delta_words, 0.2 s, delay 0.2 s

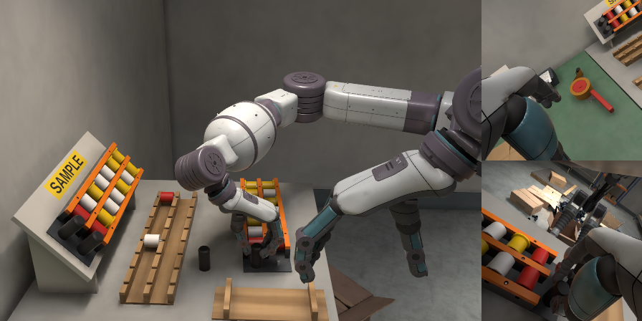R 38 669 960, 2 100 3, 100 -2 2, 16, tips 22 39 153, 35 76 154, 8 75 153. L 159 391 525, 0 100 0, 100 0 -4, 119, tips 22 14 152, 30 -130 154, 6 -130 154. Base. Camera 726, 0 42 91, 100 0 0

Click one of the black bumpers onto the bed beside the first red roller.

R down 7 tipaway 0 close 15t503521493i498489497m501492497 L left 2 down 1 tipaway 0 B500500500
